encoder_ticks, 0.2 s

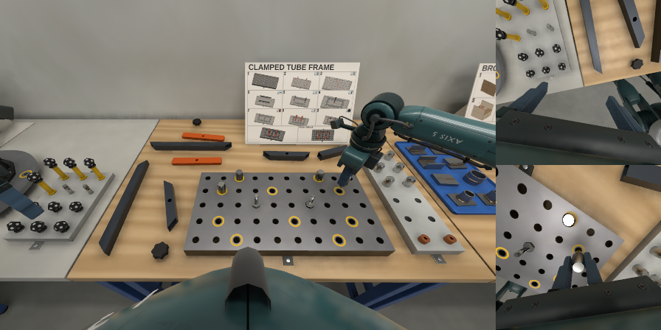R joints 79 55 -84 100 -97 88 1, 467 -272 941, 0 0 -100, 70 -71 0, 23. L joints 92 94 -79 119 -83 102 0, 320 431 1054, 0 0 -100, -44 -90 0, 110. Torso joints 421. Base. Head 0 45. Camera 111 0 1351, 71 0 -71, 0 -100 0
2951,2673,1088,3190,950,3048,2055,23,3096,3121,1150,3402,1098,3204,2044,110,421,0,0,2048,2048,2560

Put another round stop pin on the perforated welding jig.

2939,2674,1084,3189,940,3034,2055,0,3096,3121,1150,3403,1098,3203,2043,110,421,0,0,2048,2047,2560
